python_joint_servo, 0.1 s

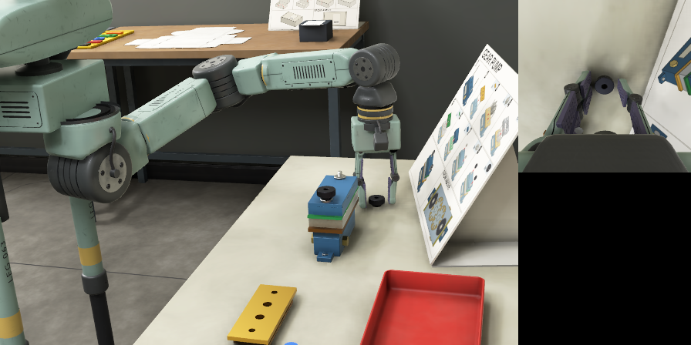R joints -75 102 80 96 77 98 50, 693 219 883, 0 0 -100, 96 29 0, 42. Torso joints 573. Base. Camera 920 -1076 1406, -31 89 -34, 95 31 -7
arm.servo_j([-1.301, 1.773, 1.402, 1.678, 1.349, 1.711, 0.869])
arm.gripper.move(0.042)
torso.move(0.573)
base.move(0.000, 0.000, 0.000)

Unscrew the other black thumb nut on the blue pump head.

arm.servo_j([-1.300, 1.781, 1.394, 1.673, 1.342, 1.718, 0.871])
